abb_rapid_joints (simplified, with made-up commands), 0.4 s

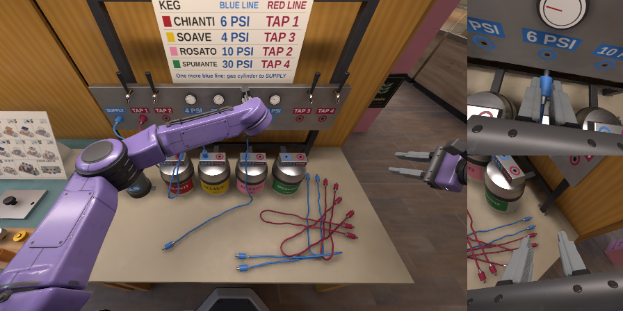R joints 106 113 84 116 91 65 -90, 461 -474 340, 69 32 -65, 71 -45 54, 38. L joints 91 9 94 79 19 95 44, 649 -44 322, 70 0 -71, 0 -100 0, 17. Torso joints 764. Base. Head 1 48. Camera 129 0 738, 67 1 -74, 1 -100 0
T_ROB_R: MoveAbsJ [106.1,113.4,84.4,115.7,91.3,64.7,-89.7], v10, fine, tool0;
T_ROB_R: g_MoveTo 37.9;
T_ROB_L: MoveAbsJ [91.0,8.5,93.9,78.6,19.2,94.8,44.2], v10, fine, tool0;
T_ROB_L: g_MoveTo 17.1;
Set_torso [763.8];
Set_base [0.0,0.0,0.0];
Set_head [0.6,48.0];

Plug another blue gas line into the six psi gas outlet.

T_ROB_R: MoveAbsJ [106.1,113.4,84.4,115.6,91.3,64.7,-89.8], v10, fine, tool0;
T_ROB_L: MoveAbsJ [90.4,7.9,94.2,76.5,19.3,93.1,43.9], v30, fine, tool0;
T_ROB_L: g_MoveTo 0.2;
Set_base [-0.1,0.0,0.0];
